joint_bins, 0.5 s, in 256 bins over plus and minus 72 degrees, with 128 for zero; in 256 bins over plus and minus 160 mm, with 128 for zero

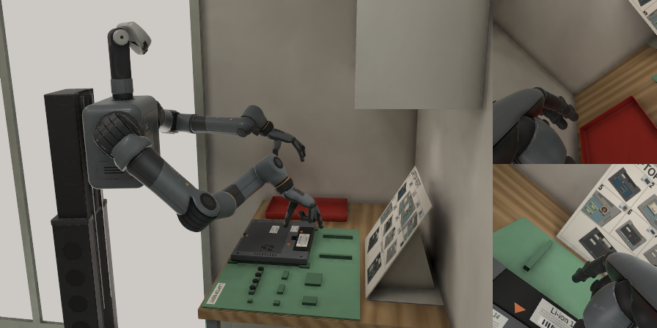R joints 43 13 -57 86 7 -86 77, 597 41 79, 0 1 -100, 98 -20 -1, 68, tips 17 -11 122, 29 102 125, 6 44 75, -13 40 66. L joints -1 77 -6 119 45 -52 39, 573 400 214, 18 6 -98, -98 1 -18, 85, tips 17 4 124, 28 -97 125, 6 -98 125, -17 -97 121. Torso joints 684. Base. Camera 453 -1560 666, -2 97 -23, 100 2 -3

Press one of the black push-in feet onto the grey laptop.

104 152 129 168 106 130 140 89 128 143 118 127 112 115 128 128 128 128 128 128 128 128 128 128 128 128 128 225 128 128 128 128 128 128 128 128 128 128 128 128 127 128 128 128
